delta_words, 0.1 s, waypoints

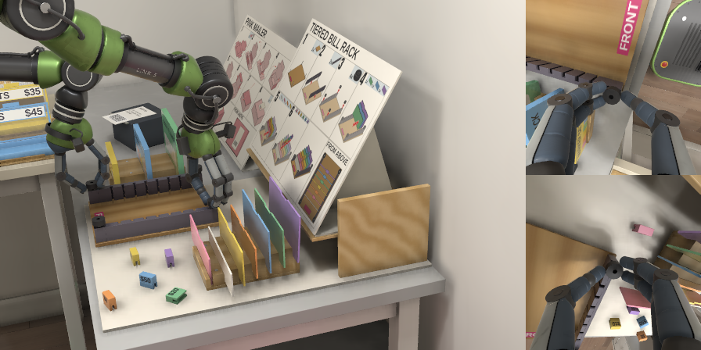R -129 627 1303, 16 97 -16, 69 -23 -69, 20, tips 0 -20 145, 12 17 147, -12 18 147. L -389 628 1407, 20 98 8, -90 22 -37, 20, tips 0 19 146, 12 -18 147, -12 -17 147. Base. Camera 691, -2 41 91, 100 5 0

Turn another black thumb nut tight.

R right 0 close 18t500504501i500494500m500497500 L right 0 tipaway 0 close 9t500497500i500503500m500506500 B500500500
